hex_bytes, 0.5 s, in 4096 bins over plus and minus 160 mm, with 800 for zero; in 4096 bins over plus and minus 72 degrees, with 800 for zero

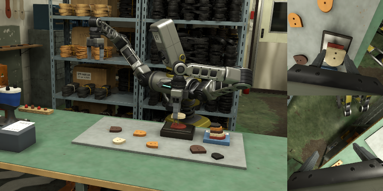R -276 227 1766, 0 100 0, 70 0 -72, 110. L 164 403 1300, 0 100 0, 26 0 97, 57. Base. Camera 512, 1 24 97, 100 -4 0

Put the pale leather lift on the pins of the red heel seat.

8008008008008008000007FE7FF9E28008007F9934800800800
